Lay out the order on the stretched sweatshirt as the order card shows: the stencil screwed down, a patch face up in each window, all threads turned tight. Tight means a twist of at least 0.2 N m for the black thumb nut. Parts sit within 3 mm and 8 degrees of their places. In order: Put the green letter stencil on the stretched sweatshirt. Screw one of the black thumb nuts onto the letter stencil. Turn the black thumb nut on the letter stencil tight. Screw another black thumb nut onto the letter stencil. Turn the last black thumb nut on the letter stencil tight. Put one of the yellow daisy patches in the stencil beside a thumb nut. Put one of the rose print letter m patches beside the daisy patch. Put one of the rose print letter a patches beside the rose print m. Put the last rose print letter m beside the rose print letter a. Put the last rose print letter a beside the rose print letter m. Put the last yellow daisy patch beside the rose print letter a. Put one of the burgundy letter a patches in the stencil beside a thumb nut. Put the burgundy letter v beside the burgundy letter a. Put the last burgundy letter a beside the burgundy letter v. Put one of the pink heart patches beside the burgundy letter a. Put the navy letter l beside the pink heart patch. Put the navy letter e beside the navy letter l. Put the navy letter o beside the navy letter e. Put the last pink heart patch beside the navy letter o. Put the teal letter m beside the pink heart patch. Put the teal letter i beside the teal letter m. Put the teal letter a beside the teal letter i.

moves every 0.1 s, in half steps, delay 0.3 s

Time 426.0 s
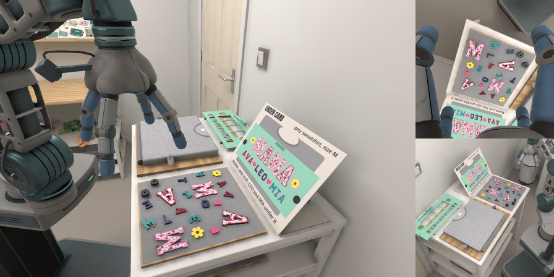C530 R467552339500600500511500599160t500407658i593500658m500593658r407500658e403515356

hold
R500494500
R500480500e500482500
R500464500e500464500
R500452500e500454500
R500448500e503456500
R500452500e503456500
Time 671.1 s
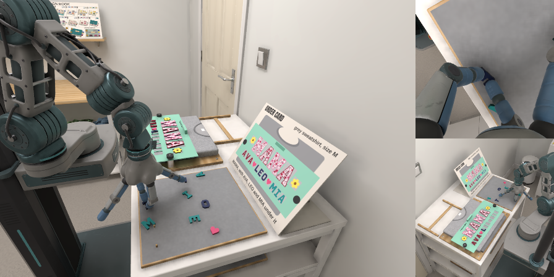C530 R459620366500600500563500422010t500486659i624500638m500514659r376500638e409503373

Ri495500505r505500504
Ri495500504r505500504
Ri495500504r507500505
R500500500
R500494500i496500503r505500504
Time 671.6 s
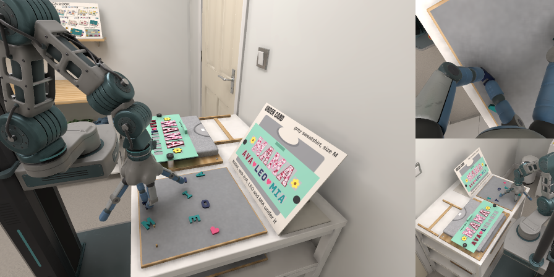C530 R459620366500600500563500422010t500485658i620500642m500515658r380500642e409503373

R500482500
R498462504500498500500
R498442510500494500500
R496434531500484500500i498500501
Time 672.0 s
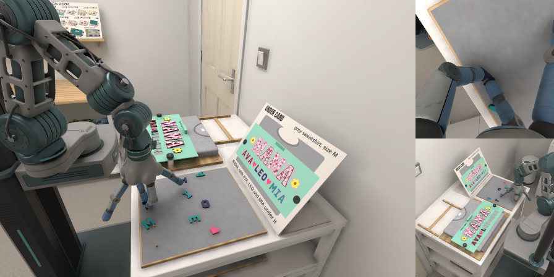C530 R459620366500600500563500422010t500485658i615500646m500515658r387500647e408503373

R491436556500472500500
R487450584500462503500
R483470612500456503500
R481488631501454501500
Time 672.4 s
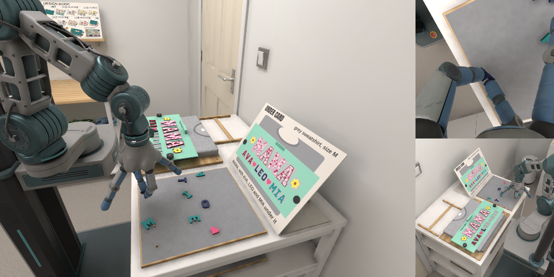C530 R458611368501600500565500424010t500485658i613500647m500515658r388500648e400501375

R477498639501456501500
R477500642501456501500
R477502645501454501500
R476502643501454501500e558500534
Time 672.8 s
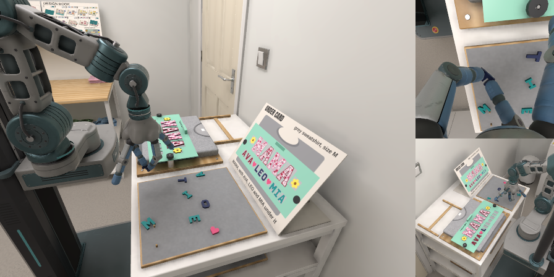C530 R455602391501600500586499449010t500485658i612500648m500515658r388500648e394500376

R477500642501456501500e560502551
R476500640503456500500
R477500639503454500500
R480508624501456501500
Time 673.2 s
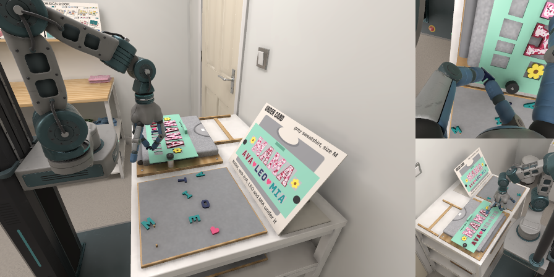C530 R451602417500600499597500475010t500485658i612500648m500515658r388500648e404500380

R484518601501458501500
R489526572503466500500
R494530541503478500500
R498528518503488500500
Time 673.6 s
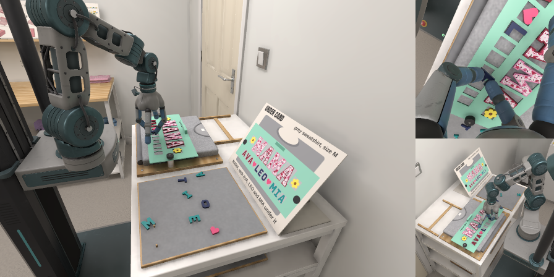C530 R446602449500600499599500511010t500485658i612500648m500515658r388500648e417501394

R500520506
R500510500
hold
hold
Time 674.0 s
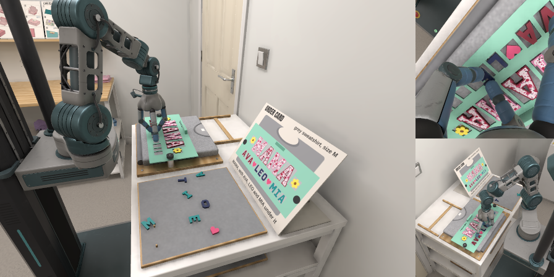C530 R445608460500600500596500529010t500485658i612500648m500515658r388500648e422503404

hold
R501502499
R501504499
R503506500
R501506501
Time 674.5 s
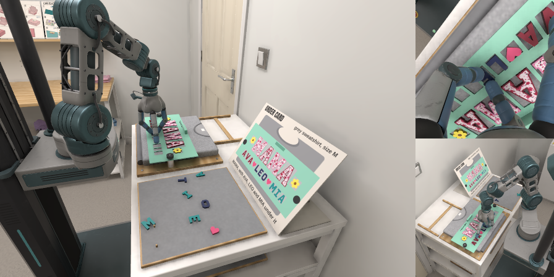C530 R445610460500600500596500529010t500485658i612500648m500515658r388500648e422503404

R500506500
R499506499
R500504500
R500502500
